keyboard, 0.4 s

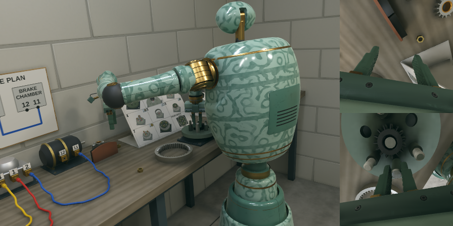R 99 467 1351, 0 100 1, 98 0 -19, 19. L -304 403 1271, -1 100 1, -5 -1 100, 66. Base. Camera 557, -2 28 96, 100 9 0

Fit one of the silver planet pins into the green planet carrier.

R> d1 f7 x19
